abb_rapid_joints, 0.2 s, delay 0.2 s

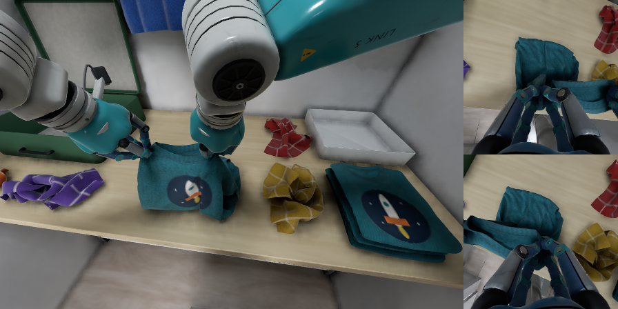R joints 79 14 -91 97 -135 70 45, 415 65 1001, 45 19 -87, -32 -88 -36, 1, tips 0 -5 124, 10 0 126, 0 9 126, -6 0 125. L joints 28 51 -50 130 -150 82 35, 399 211 999, 48 -12 -87, 70 -54 46, 4, tips 0 9 124, 8 0 125, 0 -8 126, -10 0 124. Torso joints 613. Base. Head 5 42. Camera 159 7 1214, 74 7 -67, 9 -100 0
T_ROB_R: MoveAbsJ [79.0,13.8,-91.5,97.4,-135.1,70.3,45.1], vmax, fine, tool0;
T_ROB_R: g_MoveTo 1.1;
T_ROB_R: Set_thumb [0.0,-5.3,124.4];
T_ROB_R: Set_index [9.7,0.0,125.7];
T_ROB_R: Set_middle [0.0,9.2,126.3];
T_ROB_R: Set_ring [-6.1,0.0,124.7];
T_ROB_L: MoveAbsJ [28.0,50.9,-49.6,129.8,-150.1,81.6,35.1], vmax, fine, tool0;
T_ROB_L: g_MoveTo 3.8;
T_ROB_L: Set_thumb [0.0,9.0,124.2];
T_ROB_L: Set_index [7.8,0.0,125.2];
T_ROB_L: Set_middle [0.0,-8.2,125.6];
T_ROB_L: Set_ring [-10.1,0.0,123.9];
Set_torso [613.4];
Set_base [0.0,0.0,0.0];
Set_head [5.1,41.9];

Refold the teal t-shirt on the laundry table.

T_ROB_R: MoveAbsJ [76.1,14.1,-88.1,97.9,-136.7,73.2,42.3], vmax, fine, tool0;
T_ROB_R: g_MoveTo 0.0;
T_ROB_R: Set_thumb [0.0,25.5,98.6];
T_ROB_R: Set_index [-33.8,0.0,84.0];
T_ROB_R: Set_middle [0.0,-34.4,84.7];
T_ROB_R: Set_ring [32.4,0.0,84.2];
T_ROB_L: MoveAbsJ [26.8,49.7,-47.2,130.2,-150.2,83.3,33.4], vmax, fine, tool0;
T_ROB_L: g_MoveTo 0.0;
T_ROB_L: Set_thumb [0.0,-22.0,100.2];
T_ROB_L: Set_index [-31.5,0.0,85.8];
T_ROB_L: Set_middle [0.0,33.1,84.1];
T_ROB_L: Set_ring [29.2,0.0,87.3];
Set_torso [572.2];
Set_base [-0.2,0.0,0.0];
Set_head [5.0,41.8];
